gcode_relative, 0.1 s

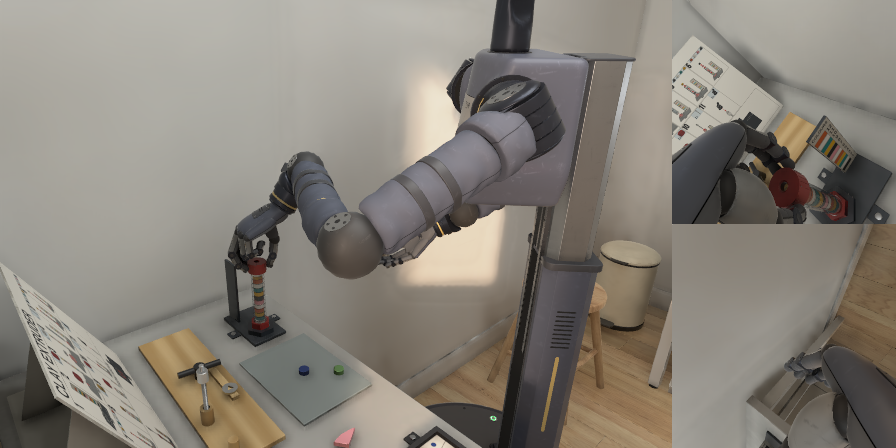R 272 -201 96, 94 32 11, 20 -25 -95, 96, tips 15 -12 123, 21 106 124, 4 106 125, -13 107 122, -28 104 102. L 531 114 169, 0 0 -100, -94 -35 0, 34, tips 15 -22 125, 24 -70 126, 6 -71 125, -10 -40 66, -21 -39 60. Base. Camera 279 1027 638, 9 -92 -38, -100 -10 0

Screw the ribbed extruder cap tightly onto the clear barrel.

T2 G91 G1 X0.0 Y0.0 Z0.0 A0.0 B0.0 C0.0 S30.2
T2 M100 (thumb) 0.0 3.7 0.1
T2 M100 (index) 0.0 3.7 -0.1
T2 M100 (middle) 0.2 -2.8 0.1
